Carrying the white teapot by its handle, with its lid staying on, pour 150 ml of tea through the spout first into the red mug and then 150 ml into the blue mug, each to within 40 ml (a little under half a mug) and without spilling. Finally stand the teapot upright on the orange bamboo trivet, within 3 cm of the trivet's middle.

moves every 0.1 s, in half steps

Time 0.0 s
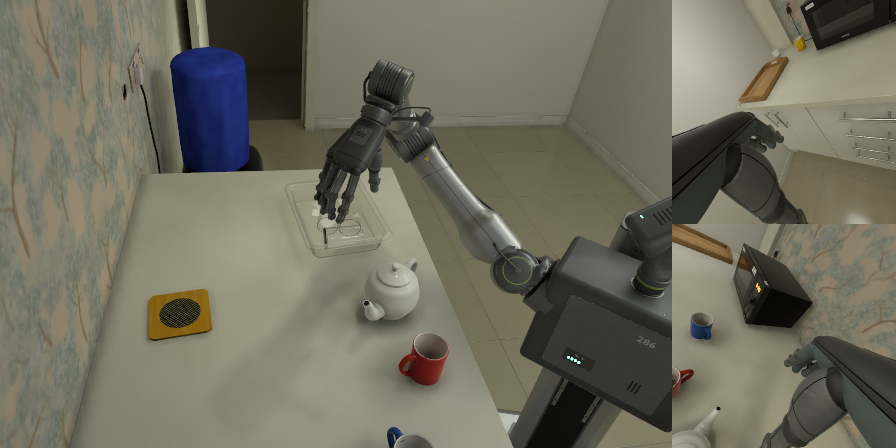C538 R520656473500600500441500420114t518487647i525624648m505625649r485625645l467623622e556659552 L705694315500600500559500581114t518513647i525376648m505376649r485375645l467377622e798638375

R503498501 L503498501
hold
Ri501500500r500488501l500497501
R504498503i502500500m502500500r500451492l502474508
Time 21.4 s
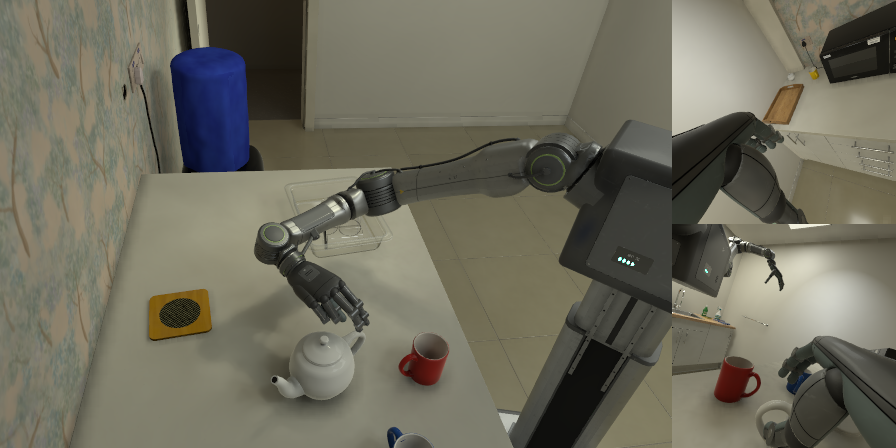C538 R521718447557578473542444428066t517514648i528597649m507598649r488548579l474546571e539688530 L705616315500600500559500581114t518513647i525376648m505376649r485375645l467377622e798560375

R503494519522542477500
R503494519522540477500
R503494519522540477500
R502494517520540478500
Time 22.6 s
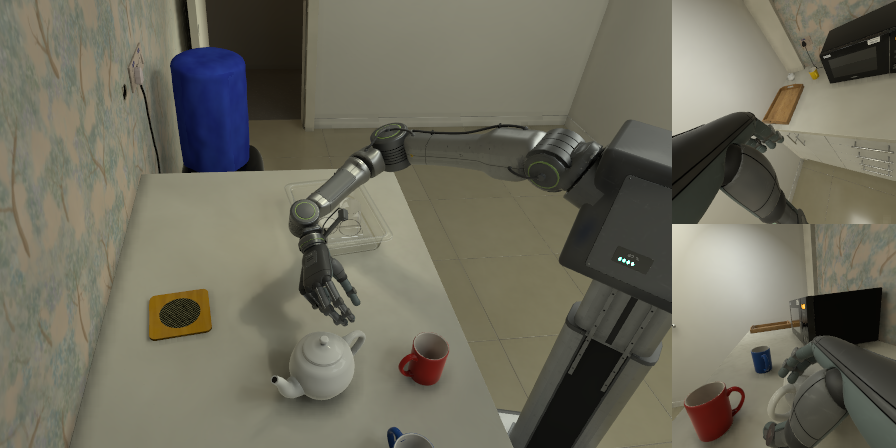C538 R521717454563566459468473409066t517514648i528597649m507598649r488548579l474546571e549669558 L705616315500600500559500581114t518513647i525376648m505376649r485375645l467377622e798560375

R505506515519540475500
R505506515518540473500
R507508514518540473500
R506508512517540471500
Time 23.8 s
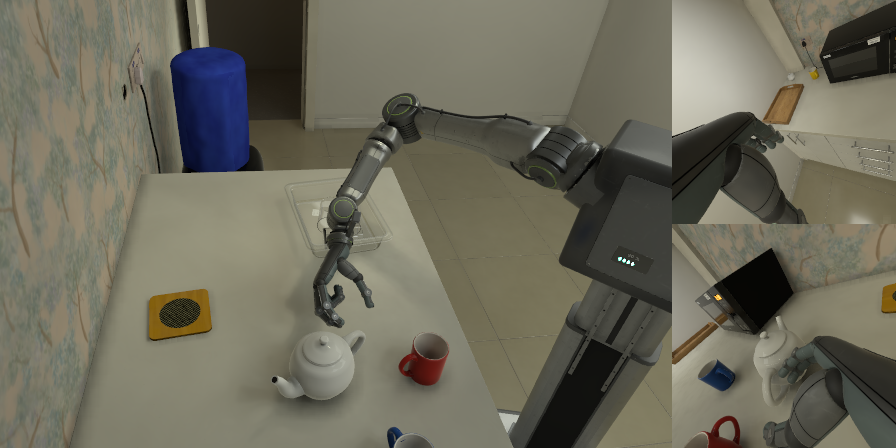C538 R523722456555548432418520447066t517514648i528597649m507598649r488548579l474546571e556656571 L705616315500600500559500581114t518513647i525376648m505376649r485375645l467377622e798560375

R518516495497540468500
R521516494493538468500
R522514491488536468500
R523514488485534467500
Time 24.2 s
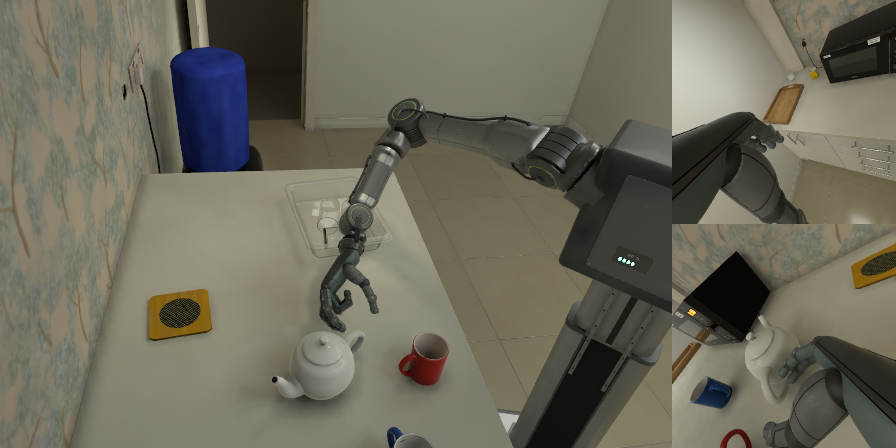C538 R525724454547537420413533464066t517514648i528597649m507598649r488548579l474546571e562661574 L705616315500600500559500581114t518513647i525376648m505376649r485375645l467377622e798560375

R522512486485530471500
R517508489488524477500
R512504492490516485500
R507500496
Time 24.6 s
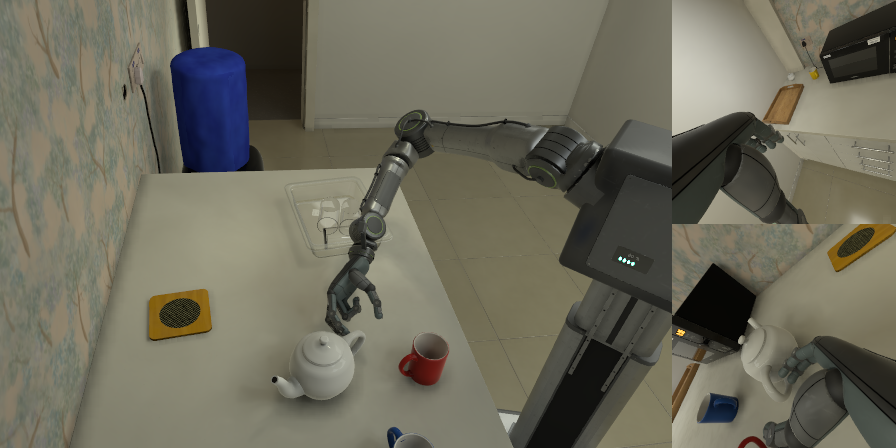C538 R528726452540525412414543473066t517514648i528597649m507598649r488548579l474546571e567669575 L705616315500600500559500581114t518513647i525376648m505376649r485375645l467377622e798560375

R504500498497504495500
hold
R503498501
hold
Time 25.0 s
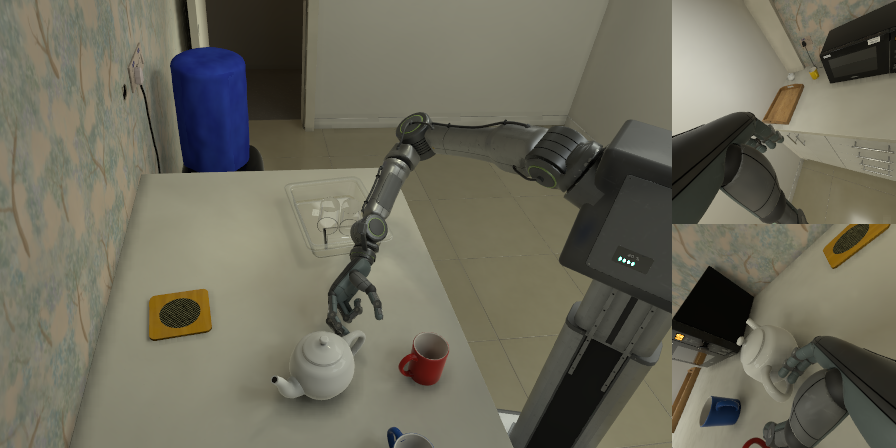C538 R528726452539523411414544474066t517514648i528597649m507598649r488548579l474546571e568671575 L705616315500600500559500581114t518513647i525376648m505376649r485375645l467377622e798560375

hold
hold
R510500497501500502500
R516500492
R522502482
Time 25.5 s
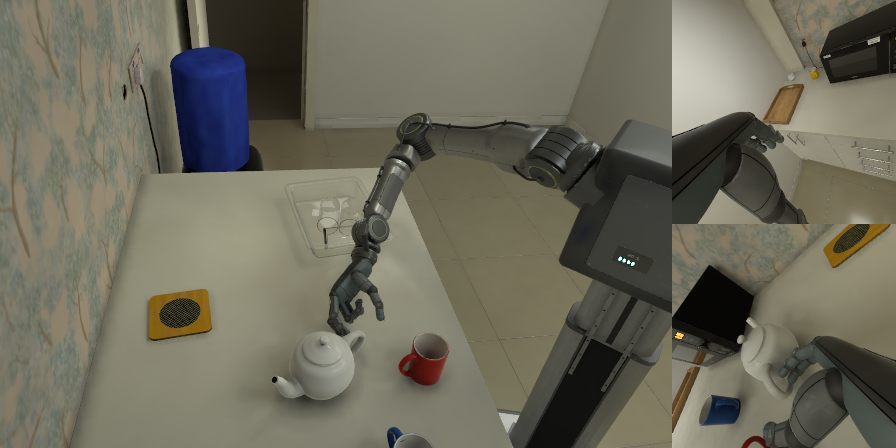C538 R529726451538524411414544475066t517514648i528597649m507598649r488548579l474546571e569671575 L705616315500600500559500581114t518513647i525376648m505376649r485375645l467377622e798560375

R524500477500502500500
R528502470
R527502466500504500500
R530504462
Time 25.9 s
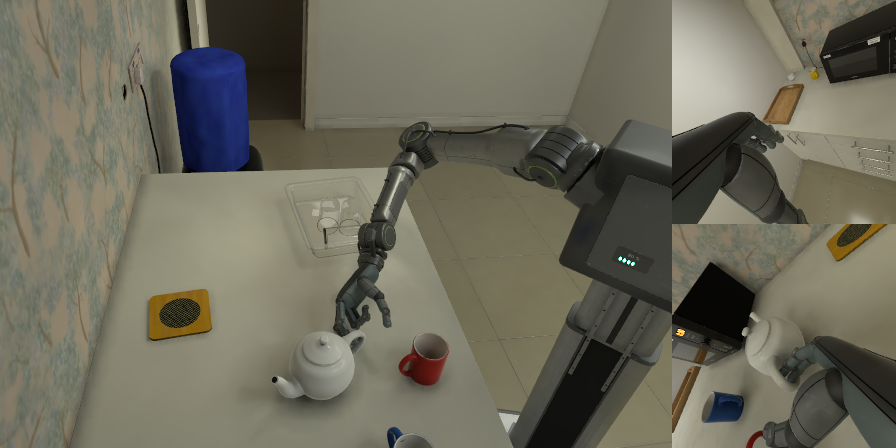C538 R533727446537524410414544476067t517514648i528597649m508599649r488548579l474546571e571677574 L705616315500600500559500581114t518513647i525376648m505376649r485375645l467377622e798560375

R530504462501504502500
R528504468
R524502472t500503500i500498500m500498500
R516502483498500501500t500502500i500499500m500499500
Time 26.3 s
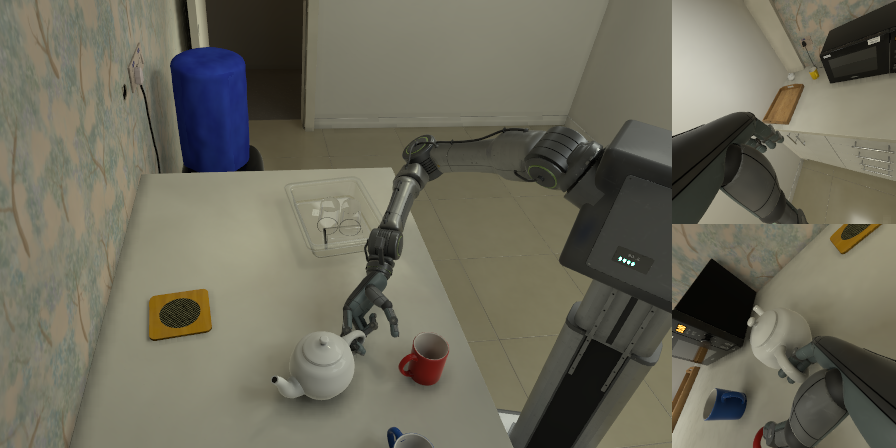C538 R537728441536524410413544477065t517515648i528597649m508598649r488548579l474546571e575686572 L705616315500600500559500581114t518513647i525376648m505376649r485375645l467377622e798560375

R510500488496500502500t501509500i500496500m500496500r500500499l500500499
R504502494496498502500t501521498i499490499m499490498r500500497l501501497
R503502496497498504500t502525497i499488499m499488498r500500496
R503502496497496504500t502531492i499483497m499483496l501501497
